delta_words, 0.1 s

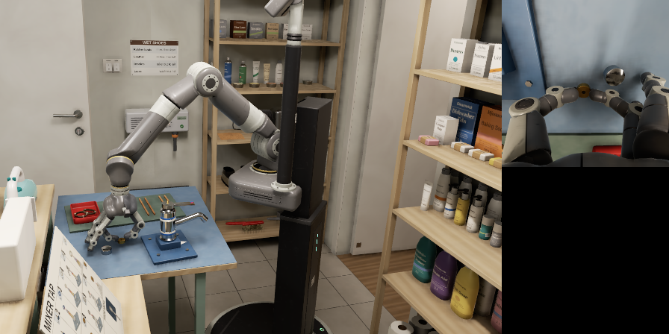R -417 805 1486, -3 100 -2, -91 -4 -42, 16, tips 0 -23 158, 30 102 172, 0 16 161, -30 103 172. Base. Camera 834, 2 33 94, 100 -5 0

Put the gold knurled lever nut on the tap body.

R right 1 up 28 ccw 3 close 15t500505497i500493504m500492496r500495502 B500500500
